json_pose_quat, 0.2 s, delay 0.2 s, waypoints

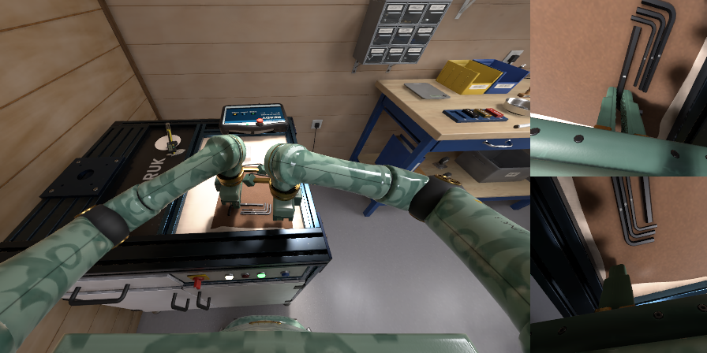R 389 -42 933, -1 1 -100, 100 -3 -1, 0. L 444 89 915, 0 0 -100, -100 2 0, 8. Base. Head 0 49. Camera 139 0 1387, 66 0 -75, 0 -100 0
{"right": {"position": [0.389, -0.042, 0.933], "rotation": [0.004, -0.718, -0.696, 0.000], "gripper": 0.000}, "left": {"position": [0.444, 0.089, 0.915], "rotation": [0.002, -0.700, 0.715, -0.001], "gripper": 0.008}, "base": [0.000, 0.000, 0.000], "head": [0.000, 0.850]}

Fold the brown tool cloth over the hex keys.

{"right": {"position": [0.388, -0.043, 0.932], "rotation": [0.002, -0.719, -0.695, -0.004]}, "left": {"position": [0.447, 0.089, 0.918], "rotation": [0.005, -0.699, 0.715, 0.004], "gripper": 0.006}, "head": [0.002, 0.851]}
